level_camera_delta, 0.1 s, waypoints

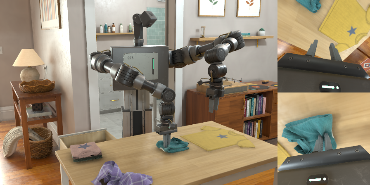R 145 617 1515, 0 100 0, -89 0 -46, 8. L 391 411 1497, -4 100 8, 68 -4 73, 41. Base. Camera 1445, 0 21 98, 100 1 0

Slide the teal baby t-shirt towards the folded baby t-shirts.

R506453503500499499499 L500500500501501501500 B500500500
